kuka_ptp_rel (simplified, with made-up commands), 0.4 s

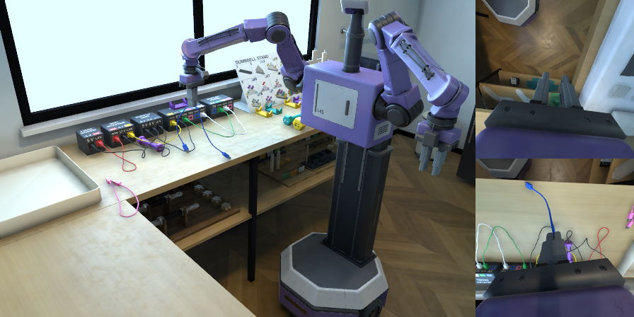R joints 147 -12 -44 94 57 -83 53, 483 -430 249, 2 1 -100, 97 23 2, 3. L joints 160 -14 -57 114 49 -81 -42, 330 486 277, 0 0 -100, 0 100 0, 24. Torso joints 683. Base. Camera 1365 920 801, -57 -69 -45, -77 64 0

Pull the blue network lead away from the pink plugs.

R: PTP_REL {A1 -10.36, A2 4.09, A3 4.19, A4 -14.74, A5 3.37, A6 4.16, A7 4.60}
R: GRIP(0.0)
L: PTP_REL {A1 0.03, A2 0.01, A3 -0.03, A4 -0.13, A5 0.00, A6 -0.17, A7 0.11}
SET_torso({t1 -0.9})
